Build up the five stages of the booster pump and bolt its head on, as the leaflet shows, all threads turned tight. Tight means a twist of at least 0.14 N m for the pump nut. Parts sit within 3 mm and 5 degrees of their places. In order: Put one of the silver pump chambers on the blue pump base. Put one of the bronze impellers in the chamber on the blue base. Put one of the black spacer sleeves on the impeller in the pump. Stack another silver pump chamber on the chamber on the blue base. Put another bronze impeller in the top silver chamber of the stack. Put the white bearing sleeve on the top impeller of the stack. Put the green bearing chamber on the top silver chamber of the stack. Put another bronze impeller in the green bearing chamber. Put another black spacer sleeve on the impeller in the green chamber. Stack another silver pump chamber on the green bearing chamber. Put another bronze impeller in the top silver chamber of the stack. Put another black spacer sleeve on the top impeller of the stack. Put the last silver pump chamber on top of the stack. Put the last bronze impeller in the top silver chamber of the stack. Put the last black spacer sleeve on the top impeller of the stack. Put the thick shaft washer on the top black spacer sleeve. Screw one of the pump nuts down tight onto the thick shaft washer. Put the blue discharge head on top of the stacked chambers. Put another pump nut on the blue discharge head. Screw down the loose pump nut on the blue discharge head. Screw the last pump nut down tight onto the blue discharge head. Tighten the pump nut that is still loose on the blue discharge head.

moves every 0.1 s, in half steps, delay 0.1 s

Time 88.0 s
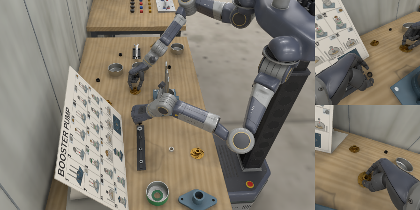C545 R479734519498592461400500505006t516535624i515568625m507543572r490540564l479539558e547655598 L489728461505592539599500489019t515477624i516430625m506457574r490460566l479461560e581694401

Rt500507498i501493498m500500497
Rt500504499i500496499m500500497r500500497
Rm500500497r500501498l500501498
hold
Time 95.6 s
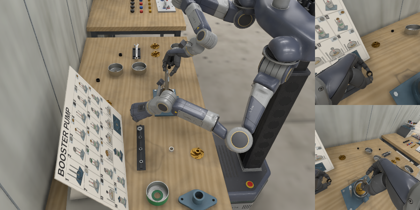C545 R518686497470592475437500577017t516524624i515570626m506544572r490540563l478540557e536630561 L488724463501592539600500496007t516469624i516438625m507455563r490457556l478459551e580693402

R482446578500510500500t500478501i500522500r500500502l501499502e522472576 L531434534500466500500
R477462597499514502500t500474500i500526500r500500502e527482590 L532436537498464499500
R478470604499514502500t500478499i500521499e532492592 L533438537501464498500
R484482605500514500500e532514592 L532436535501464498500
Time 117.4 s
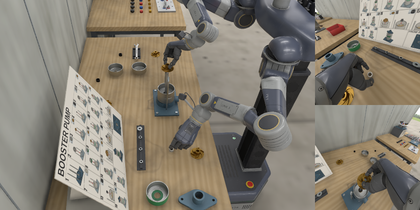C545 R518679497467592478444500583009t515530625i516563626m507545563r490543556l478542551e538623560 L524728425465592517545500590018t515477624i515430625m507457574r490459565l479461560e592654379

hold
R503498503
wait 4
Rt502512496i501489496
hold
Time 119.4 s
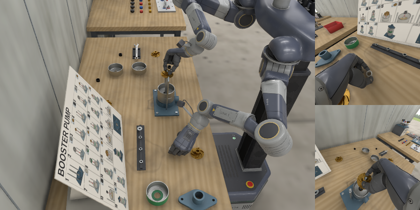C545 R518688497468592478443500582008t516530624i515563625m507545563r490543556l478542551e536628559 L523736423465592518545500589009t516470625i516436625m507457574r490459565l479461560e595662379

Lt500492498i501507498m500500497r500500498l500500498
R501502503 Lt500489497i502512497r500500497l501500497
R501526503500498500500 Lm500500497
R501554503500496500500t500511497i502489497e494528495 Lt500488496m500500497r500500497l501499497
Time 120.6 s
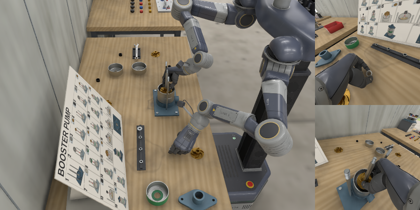C545 R518714497468592476439499579009t517530624i516563625m507545563r490543556l478542551e533642556 L523736423465592517545500590007t515468624i515437625m507456566r490459558l479459553e595662379

R502526501 Lt501491498i502510497m500499498l500499499
Lt501490497r500499498
Lt501493498i501506498r500499499
Lt500495499i500505499
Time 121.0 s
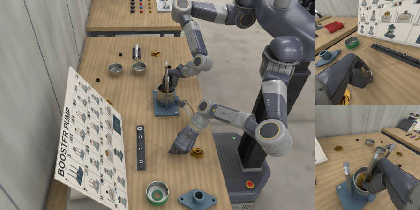C545 R518717497468592476439499579009t517530624i516563625m507545563r490543556l478542551e533644556 L523736423465592517545500589007t515468624i516437625m507455564r490458557l478458552e595662379

Rt499508498i501491498 Lm500500501r500500501l501501501
R502514501t500503499i500497499 Lr500501502
R502508501t500499500i500501500 Lt501494499i501507498
R502504501t500498500i500503500 Lt501492498i501508497r499500500
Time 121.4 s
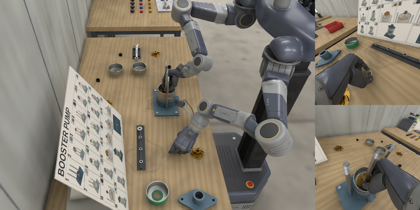C545 R518717497468592476439499579009t517530624i516563625m507545563r490543556l478542551e533644556 L523736423465592518545500589007t515469624i515437626m507455565r490458558l479459553e595662379

R502494501t500496500i500504500e500490500 Lt501491498i501510497m500500499r500499499l500499499
R502468501t500496500i500504500e501474507 Lt501490497r500499498
R501436503t500497500i500503500m500500501e504464511 L502496501t502488497i502511497m500500498l500499498
R503410503t499498500m500499505r500499502l500499504e507450519 L500470504
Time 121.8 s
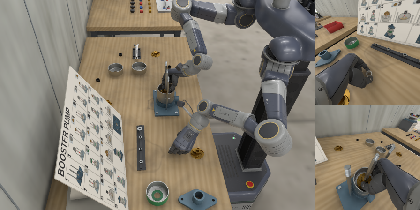C545 R518714497469592476439500579014t517526624i516567625m507545563r490543556l478542551e533641556 L523736423465592518545500589007t515469624i515437625m507455564r490458557l478458552e595662379

R501396503t498499500i499502500m500499506r500498506l500499503e510444516 L495442511t501491497i501509497
R502392501m500500506r500499504l501498506e513442515 L487426534t501495499i501506499
R504396506t498498500i499502500m499500506r500499506e515444520 L478422556t500496499i500505499m499500502r500500501l500501501
R513410528500494500500m500500502r500499505l500500503e520450542 L473426569i501505499r500500502l501501502
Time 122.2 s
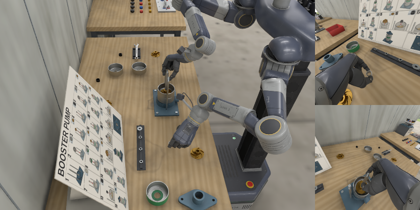C545 R518693497469592477439499579017t516525624i515569625m507544568r490541560l478540555e536629560 L521726426465592518545500589007t515468624i515437625m507455563r490457556l478458551e592657379

R522430552500486500500m500500502l500500502e525460571 L468430573t501494498i501506498m500500503
R519460577500480500500m500500502r500500502 L469430576500502500500t501492498i501508498m500500501
R507490594500474500500r500500501l501500501e534522632 L469430576t501491498i501509498r500500499l500500499e422478545
R475516588498474499500m500500502l501500501e542548638 L472432575i501510497m500500498e427474554
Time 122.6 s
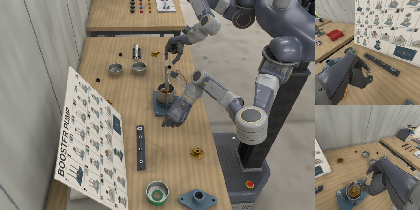C545 R521678505471592474433499575019t515523624i515571625m507544571r490540565l478540558e541620575 L515712439465592518545500589007t515469624i516437625m506456565r490458558l479459553e576654387

R443534575498476499500m500500502e551548618 L473434578t501492498i502509497r500499498e429474558
R427544568500476500500e557542601 L481438579t501496499i501505499m500500499r500500499e432476566
R425544562499476502500e558540584 L491440582t501495499m500500501r500500501l500500501e437470570
R425544562499476502500e554542569 L504444588m500500502e446444574
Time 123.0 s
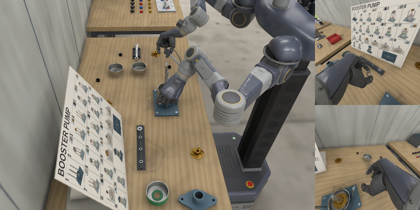C545 R511684524478592468419500558019t515523624i515571625m507543574r490540566l479539559e552630602 L509695459465592518545500589007t515469624i516437625m507456564r490457557l478459552e560648400

R425544562500476500500e548540553 L515450591500502500500t500495499r500501502e454420580
R425544562500478500500e539536540 L525456593m500500502l501500501e464414587
R428544559499478502500e529532527 L531462591i500506498e471434590
R441536547499482502500 L533468586e479448587
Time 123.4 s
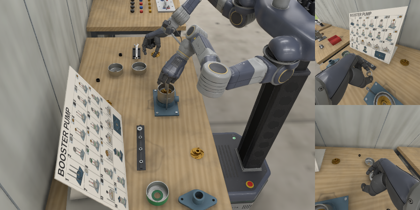C545 R494693538484592465409501542019t515523624i515571625m507543574r490540566l479539559e563638614 L511684479465592518546500589008t515469625i516437626m507456565r490458559l478459553e549632418

R458524534500488500500 L531474576e485464579
R477512516 L524492553e488488554
L515510529
R502500496501500503500 L507512510
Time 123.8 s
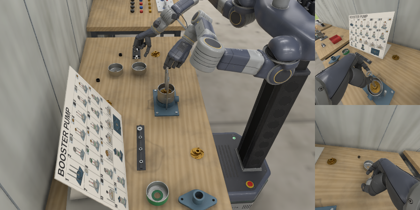C545 R485699546488592463406501533019t515523624i515571625m507543574r490540566l479539559e566642617 L517679495465592518546500589008t515469625i515437625m507456566r490458559l479459553e545624435

hold
hold
hold
hold
hold
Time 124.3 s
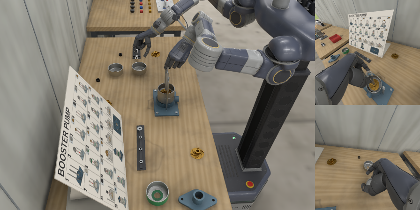C545 R484699546487592463406500533019t515523624i515571625m507543574r490540566l479539559e566642617 L518681497465592518546500589008t515469625i515437625m507456566r490458559l479459553e544625437

R503498495 L503500495
R502498492
hold
hold
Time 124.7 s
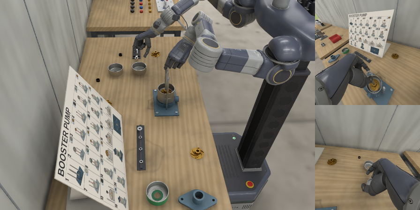C545 R484699545487592463406500533019t515523624i515571625m507543574r490540566l479539559e566642617 L518681497465592518546500589008t515469625i515437625m507456566r490458559l479459553e545626436

hold
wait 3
L505510498
L505524498
L504536500
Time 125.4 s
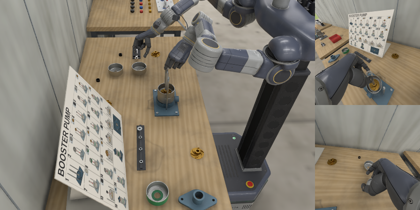C545 R484699545487592463406500533019t515523624i515571625m507543574r490540566l479539559e565642617 L518681497465592518546500589008t515469625i515437625m507456566r490458559l479459553e544626436

L503544499
L503556499e492526503
L503570497e492530507
L503580497e490542507
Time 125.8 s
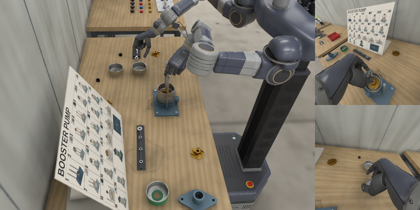C545 R484699545487592463406500533019t515523624i515571625m507543574r490540566l479539559e565642617 L518692497466592518546500589008t515469625i515437625m507456566r490458559l479459553e543631438

L503580499e490546507
L501564498e494536508
R503500499 L502548496t501493498i501507498e497526507
L503532497t501494498i501505498m500500499
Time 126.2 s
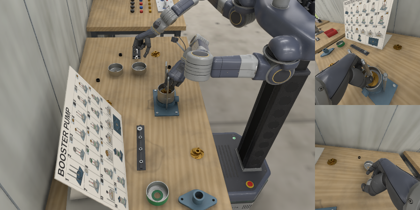C545 R484699545487592463406500533019t515523624i515571625m507543574r490540566l479539559e565642617 L518707497466592518546500589008t515469625i515437625m507456566r490458559l479459553e541640440

L503522499i501505499
L503512499t501495499m500500501
Lm500500501
Lt500495499
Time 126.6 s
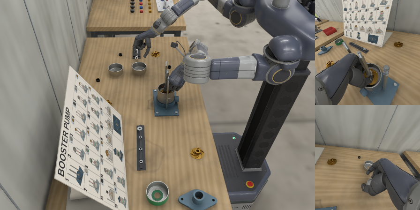C545 R484699545487592463406500533019t515523624i515571625m507543574r490540566l479539559e565642617 L518714497465592518546500589007t516469624i516437625m507456566r490458559l479459553e541643441

Lt500493498i501507498
Lt500495499i500506499m500500499
L501498498t500498500i500502500m500500499
Lt500501500i500499500m500500501
L503498499t500502500i500498500m500500501
L503492499t500504500i500496500
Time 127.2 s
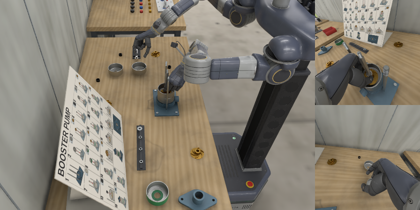C545 R484700545487592463406500533019t515523624i515571625m507543574r490540566l479539559e565642617 L518714497465592518546500589009t516470625i515436626m507456566r490458559l479459553e541643440

L503466499t500505500i500495500
L503436497t500505500m500500502r500500502l500501502e505464489
L503414497r500500503l500500503e509448491
L501400498m499500506r500500504e511444490
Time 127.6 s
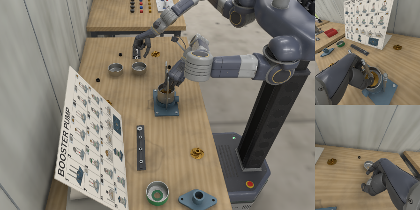C545 R484700545487592463406500533019t515523624i515571625m507543574r490540566l479539559e565642617 L518705497465592518546500589016t515475625i515431626m507456568r490459560l479460554e541639439

L501394498l500500503e513446486
L495400497t500503500i500497500m500501504e515450487
L462428496500498500500t500512500i500489500m500500502r499500502e511466490
L433462487500494500500t500520500i500481500l500501501e507486490
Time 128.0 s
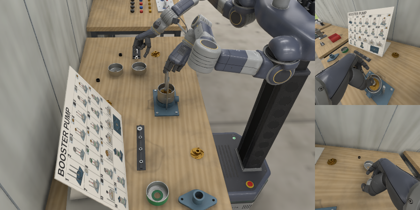C545 R484699545487592463406500533019t515523624i515571625m507543574r490540566l479539559e566642617 L516683497465592518546500589019t515477624i516429626m506457573r490459563l478460558e544627437

L435496459502492501500t500525500i500476500m500500501e507502470
L453518430501492503500t500524499i500478499r500501501l500501501e512508446
L478528408499492502500t500516499i500485498e518508431
L500532401499492502500r500501501l501500501e525512421
